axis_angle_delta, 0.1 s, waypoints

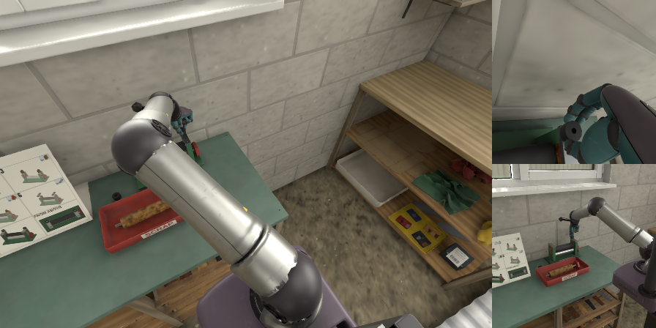R 750 16 157, 0 0 -100, 83 -55 0, 19, tips 9 30 123, 25 62 125, 6 66 125, -10 40 58, -22 40 53. Base. Camera 12 120 803, 55 -30 -78, -47 -88 0

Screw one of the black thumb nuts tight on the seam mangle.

position: 0.0 -0.3 0.2; rotation: -0.72 0.32 -0.62 0.8; gripper: 0.5; thumb: 1.1 1.4 -0.4; index: -0.3 -0.7 -0.3; middle: 0.0 -0.8 -0.4; ring: 0.0 0.0 0.0; little: 0.0 0.0 -0.1
base: 0.0 0.0 0.0
